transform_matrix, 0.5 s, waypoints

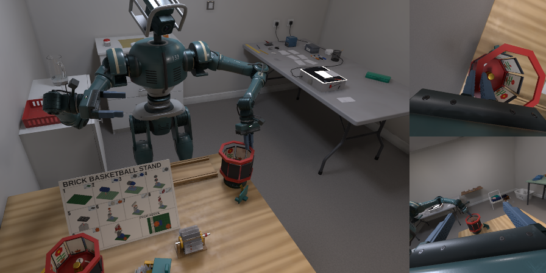R 541 -253 1314, 21 97 -7, 98 -22 -5, 110. L 486 312 959, 35 2 -94, 13 -99 3, 13. Base. Camera 1436 -318 1789, -76 32 -57, 36 93 3
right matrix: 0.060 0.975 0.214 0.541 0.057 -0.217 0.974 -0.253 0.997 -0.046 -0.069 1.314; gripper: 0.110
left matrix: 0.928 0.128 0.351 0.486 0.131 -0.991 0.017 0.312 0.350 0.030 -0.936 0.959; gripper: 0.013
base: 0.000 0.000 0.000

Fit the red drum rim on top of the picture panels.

right matrix: 0.060 0.975 0.214 0.542 0.057 -0.218 0.974 -0.254 0.997 -0.047 -0.069 1.313
left matrix: 0.931 0.096 0.353 0.482 0.099 -0.995 0.009 0.328 0.352 0.027 -0.936 0.955; gripper: 0.000
